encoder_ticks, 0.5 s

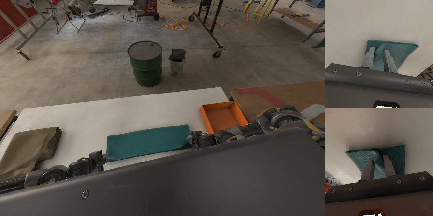R joints 36 53 -110 124 8 -63 11, 286 -247 32, 37 12 -92, -93 11 -36, 25. L joints 31 64 -101 122 1 -49 3, 285 308 32, 35 -16 -92, 93 -1 36, 24. Torso joints 916. Base. Head -12 58. Camera 116 -14 778, 52 -11 -85, -21 -98 0
2455,2652,795,3456,2138,1336,2172,25,2398,2772,894,3434,2064,1493,2087,24,916,0,0,2048,1912,2707

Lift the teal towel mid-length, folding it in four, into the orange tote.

2571,2624,830,3434,1693,1425,2563,50,2489,2753,899,3428,1789,1524,2309,24,916,0,0,2048,1913,2707
